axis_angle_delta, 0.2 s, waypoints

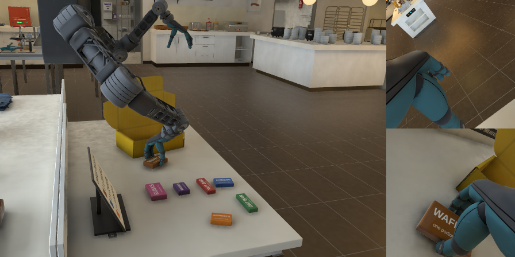R 329 -196 20, 0 -1 -100, -70 72 -1, 51, tips 16 12 125, 21 78 125, 4 78 125, -12 78 121. L 507 355 440, 0 0 -100, -100 0 0, 96, tips 15 12 123, 21 -106 124, 4 -106 125, -13 -107 122. Base. Camera 199 -1589 636, 19 93 -32, 98 -19 4

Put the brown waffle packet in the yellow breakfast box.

right position: 0.0 0.5 2.8; rotation: 0.02 -0.24 -0.97 1.0; gripper: 3.6; thumb: 0.0 1.1 -0.1; index: 0.0 -0.7 -0.1; middle: 0.0 -0.4 -0.1; ring: 0.0 -0.1 -0.1
left position: 0.0 0.0 0.0
base: 0.0 0.0 0.0
